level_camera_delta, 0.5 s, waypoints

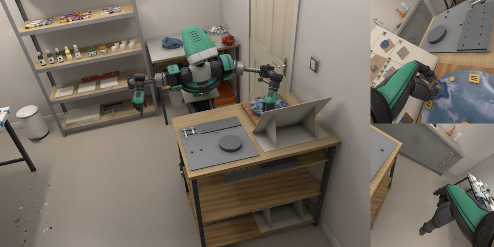R -408 1068 1648, 0 100 0, -14 0 -99, 70, tips 15 -12 123, 16 102 125, 6 44 74, -10 40 66, -22 39 60. L 402 1152 1635, 0 100 1, 55 -1 84, 21, tips 15 -29 124, 23 -65 125, 6 -64 125, -10 -41 66, -22 -39 60. Base. Camera 1246, -7 59 81, 99 12 0

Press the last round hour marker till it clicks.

R500500500500500500499t500500500i500503499m500500500r500500500l500500500 L494507488500500500499t500500500i500500499m500500500l500500500 B500500500
